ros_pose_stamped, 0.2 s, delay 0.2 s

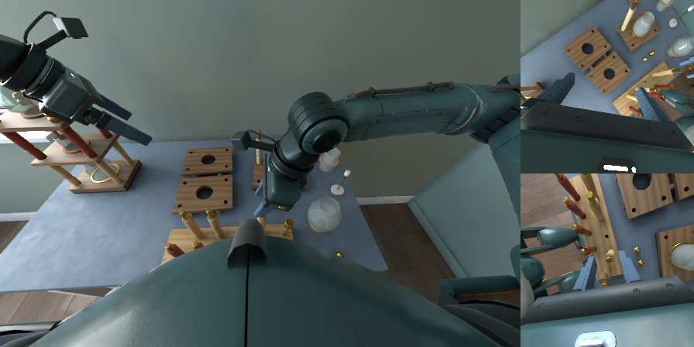R 300 -15 205, 2 34 -94, 100 -7 0, 40. L 429 246 320, 32 -38 -87, -76 -65 0, 110. Base. Head -3 50. Camera 106 -4 532, 64 -3 -77, -5 -100 0
right_pose: {position: {x: 0.3002, y: -0.0151, z: 0.2053}, orientation: {x: -0.720, y: -0.672, z: -0.126, w: 0.119}}
right_gripper: {position: 0.0404}
left_pose: {position: {x: 0.4290, y: 0.2463, z: 0.3198}, orientation: {x: 0.876, y: -0.407, z: 0.234, w: 0.110}}
left_gripper: {position: 0.1100}
base: {forward: 0.0000, left: 0.0000, turn_left: 0.000}
head: {pan: -0.051, tilt: 0.873}

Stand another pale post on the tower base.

right_pose: {position: {x: 0.3008, y: -0.0151, z: 0.1514}, orientation: {x: -0.720, y: -0.672, z: -0.126, w: 0.119}}
base: {forward: -0.0002, left: -0.0003, turn_left: 0.000}
